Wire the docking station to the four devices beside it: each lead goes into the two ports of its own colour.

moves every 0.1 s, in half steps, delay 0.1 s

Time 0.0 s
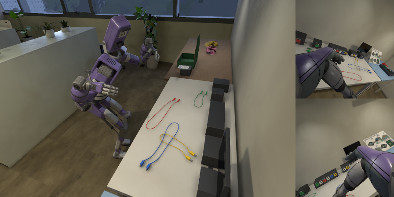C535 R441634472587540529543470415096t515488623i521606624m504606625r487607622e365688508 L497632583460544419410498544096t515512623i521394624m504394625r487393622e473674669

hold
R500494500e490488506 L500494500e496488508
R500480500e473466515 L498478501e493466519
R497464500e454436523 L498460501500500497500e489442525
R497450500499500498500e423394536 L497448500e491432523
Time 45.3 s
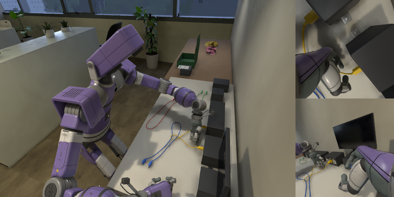C535 R508673346518560578597479493009t517530607i518564608m506544574r490540567e407663332 L556694411462536415478407471012t518470607i517430609m506457575r490460566e520651503

L472486500508524471500i501506499
L469486497508524471500
L464486495508524471500
L459488494506524472500
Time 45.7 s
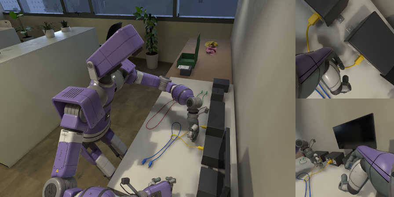C535 R508673346518560578597479493009t517530607i518564608m506544574r490540567e407663332 L549692411457549424454416471009t518470607i518436608m506457575r490460566e520649506

L456490491507524474500
L453492490509524473500
L451492489508524471500
L450492487508524471500
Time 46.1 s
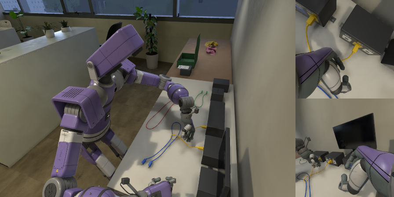C535 R508673346518560578597479493009t517530607i518564608m506544574r490540567e407663332 L539690409456562435433429477009t518470607i518436608m506457575r490460566e520648507

L449494485507522474500
L447496484507524474500
L443498485509524473500
L444498483509524473500e509498477
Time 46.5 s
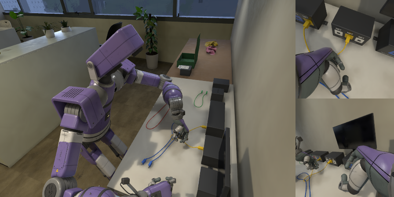C535 R508673346518560578597479493009t517530607i518564608m506544574r490540567e407663332 L528690407460574446418445485009t518470607i518436608m506457575r490460566e521648504

L444498481508524471500e509498473
L444498481508524471500e509502467
L444500483509524473500e505506464
L442502483509524473500e506508459
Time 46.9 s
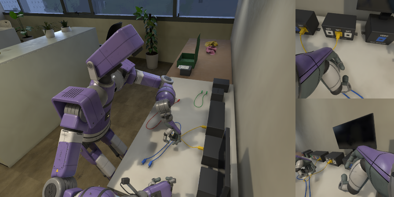C535 R508673346518560578598479493009t517530607i518564608m506544574r490540567e407663332 L518690404467584456408462496009t518470607i518436608m506457575r490460566e522648498

L446502482506522472500e505506456
L446504482506524472500
L449504483509524473500
L451506484509524473500
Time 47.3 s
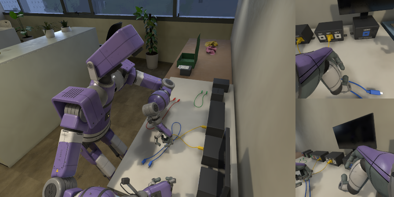C535 R508673346518560578597479493009t517530607i518564608m506544574r490540567e407663332 L507691401479591466402481511009t518470607i518436608m506457575r490460566e523650488

L454506485508522471500
L456506485508524471500
L458508486507524474500
L461510487507524474500e496496450
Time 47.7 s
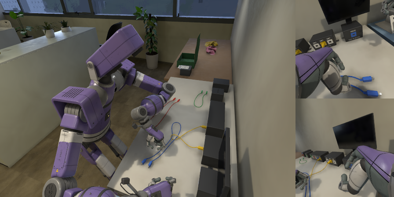C535 R508673346518560578598479493009t517530607i518564608m506544574r490540567e407663332 L498692398493596474404500527009t518470607i518436608m506457575r490460566e522651477

L467512491507522474500
L473512491508520476500
L478512493509518477500
L483510494507518478500
